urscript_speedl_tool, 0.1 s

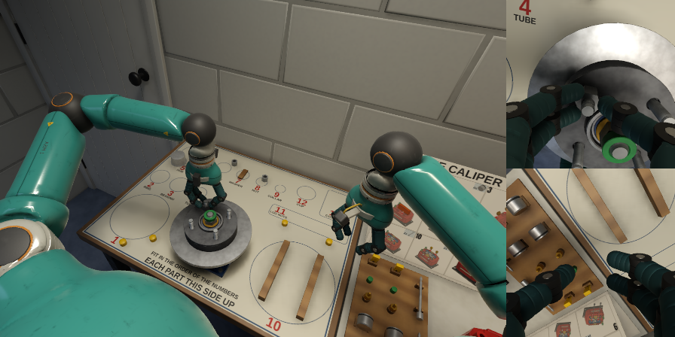R 233 499 333, 0 100 -1, -53 1 85, 28, tips 0 -23 145, 12 22 146, -12 22 146. L -99 578 493, 0 100 0, 95 0 -30, 13, tips 0 15 144, 12 -14 146, -12 -16 147. Base. Camera 710, 3 67 74, 100 -5 0

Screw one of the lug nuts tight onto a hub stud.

speedl(in_tool([0.000, 0.000, 0.000, 0.00, 0.00, 0.00]), a=5) # right
rq_move(198) # right
set_thumb([0.000, 0.000, 0.000]) # right
set_index([0.000, 0.000, 0.000]) # right
set_middle([0.000, 0.000, 0.000]) # right
speedl(in_tool([0.000, 0.000, 0.000, -0.01, 0.00, 1.12]), a=5) # left
rq_move(255) # left
set_thumb([0.000, 0.037, 0.014]) # left
set_index([0.000, -0.011, 0.003]) # left
set_middle([0.000, -0.038, 0.015]) # left
set_base([0.000, 0.000, 0.00])
